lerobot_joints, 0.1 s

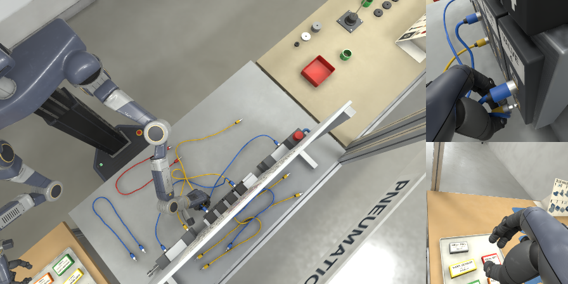R joints 31 23 23 119 17 -95 -5, 414 -456 1101, 32 8 -94, 77 -60 21, 27, tips 15 26 124, 24 68 126, 6 68 125, -10 41 66, -22 39 60. L joints 6 73 -108 37 52 -73 146, 681 194 911, 39 -7 -92, -1 -100 7, 9, tips 12 -35 124, 24 -58 125, 7 -59 125, -10 -43 56, -22 -42 51. Torso joints 693. Base. Camera 706 226 2173, -17 16 -97, 68 73 0
{"right_j1.pos": 30.7, "right_j2.pos": 22.6, "right_j3.pos": 22.9, "right_j4.pos": 119.1, "right_j5.pos": 16.8, "right_j6.pos": -94.8, "right_j7.pos": -5.5, "right_grip.pos": 28, "right_thumb_x.pos": 14.8, "right_thumb_y.pos": 26.1, "right_thumb_z.pos": 123.9, "right_index_x.pos": 23.6, "right_index_y.pos": 67.7, "right_index_z.pos": 125.6, "right_middle_x.pos": 6.2, "right_middle_y.pos": 68.0, "right_middle_z.pos": 124.9, "right_ring_x.pos": -9.9, "right_ring_y.pos": 40.7, "right_ring_z.pos": 65.8, "right_little_x.pos": -21.5, "right_little_y.pos": 39.4, "right_little_z.pos": 59.5, "left_j1.pos": 6.0, "left_j2.pos": 72.8, "left_j3.pos": -108.2, "left_j4.pos": 36.9, "left_j5.pos": 52.3, "left_j6.pos": -72.8, "left_j7.pos": 146.3, "left_grip.pos": 9, "left_thumb_x.pos": 12.4, "left_thumb_y.pos": -34.8, "left_thumb_z.pos": 123.9, "left_index_x.pos": 24.0, "left_index_y.pos": -57.9, "left_index_z.pos": 125.2, "left_middle_x.pos": 6.7, "left_middle_y.pos": -59.5, "left_middle_z.pos": 124.9, "left_ring_x.pos": -10.2, "left_ring_y.pos": -42.8, "left_ring_z.pos": 55.5, "left_little_x.pos": -22.1, "left_little_y.pos": -41.8, "left_little_z.pos": 50.5, "t1.pos": 692.8, "forward.pos": 0.0, "left.pos": 0.0, "turn_left.pos": 0.0}

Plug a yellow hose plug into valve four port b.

{"right_j1.pos": 30.6, "right_j2.pos": 22.6, "right_j3.pos": 22.9, "right_j4.pos": 119.0, "right_j5.pos": 16.7, "right_j6.pos": -94.7, "right_j7.pos": -5.5, "right_grip.pos": 28, "right_thumb_x.pos": 14.8, "right_thumb_y.pos": 26.1, "right_thumb_z.pos": 123.9, "right_index_x.pos": 23.6, "right_index_y.pos": 67.7, "right_index_z.pos": 125.6, "right_middle_x.pos": 6.2, "right_middle_y.pos": 68.0, "right_middle_z.pos": 124.9, "right_ring_x.pos": -9.9, "right_ring_y.pos": 40.7, "right_ring_z.pos": 65.8, "right_little_x.pos": -21.5, "right_little_y.pos": 39.4, "right_little_z.pos": 59.5, "left_j1.pos": 5.2, "left_j2.pos": 72.7, "left_j3.pos": -107.7, "left_j4.pos": 34.9, "left_j5.pos": 52.6, "left_j6.pos": -72.3, "left_j7.pos": 145.1, "left_grip.pos": 0, "left_thumb_x.pos": 17.7, "left_thumb_y.pos": -60.1, "left_thumb_z.pos": 113.3, "left_index_x.pos": 21.1, "left_index_y.pos": -45.3, "left_index_z.pos": 120.7, "left_middle_x.pos": 5.6, "left_middle_y.pos": -47.1, "left_middle_z.pos": 118.4, "left_ring_x.pos": -10.6, "left_ring_y.pos": -42.2, "left_ring_z.pos": 56.2, "left_little_x.pos": -21.7, "left_little_y.pos": -41.9, "left_little_z.pos": 50.4, "t1.pos": 692.9, "forward.pos": 0.1, "left.pos": 0.1, "turn_left.pos": 0.0}
